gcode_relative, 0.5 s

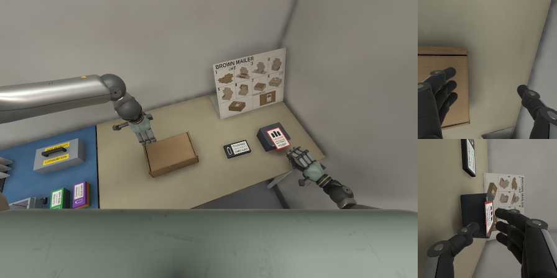R 454 -386 87, 81 56 -17, 15 8 99, 25, tips 0 -22 145, 23 21 146, 0 21 146, -23 21 146. L 546 286 162, 26 10 -96, 90 33 28, 99, tips 0 59 145, 23 -58 147, 0 -58 147, -23 -58 147. Base. Head 0 60. Camera 121 -1 813, 50 0 -87, 0 -100 0

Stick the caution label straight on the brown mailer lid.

T1 G91 G1 X37.4 Y19.2 Z-12.9 A0.0 B0.0 C-3.1 S9.2
T1 M100 (thumb) 0.0 8.8 -0.1
T1 M100 (index) 0.0 -8.1 0.9
T1 M100 (middle) 0.0 -8.2 0.9
T1 M100 (ring) 0.0 -8.8 0.9
T2 G91 G1 X0.0 Y0.0 Z0.0 A0.0 B0.0 C0.0 S99.3
